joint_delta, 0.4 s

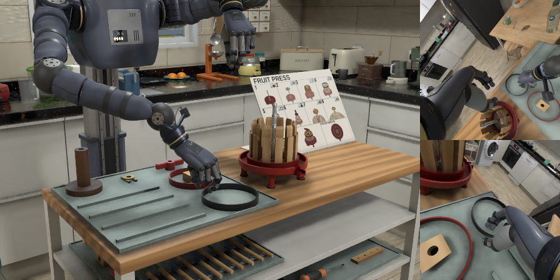R joints 59 24 -84 67 61 -35 24, 625 -50 37, -8 15 -99, 88 47 0, 24, tips 15 27 124, 24 66 125, 6 66 126, -10 40 67, -22 39 59. L joints 102 27 -93 89 77 -67 46, 614 50 359, -6 2 -100, -94 34 6, 26, tips 15 -26 124, 24 -67 125, 6 -67 125, -10 -40 66, -21 -39 59. Torso joints 881. Base. Camera 1585 -772 499, -76 59 -27, 61 79 0

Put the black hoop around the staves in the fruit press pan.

R491494500484500512491499t500500500i500500500m500500500r500500500l501499500 Lt500500500i499499499m499500499r500500500l500500500
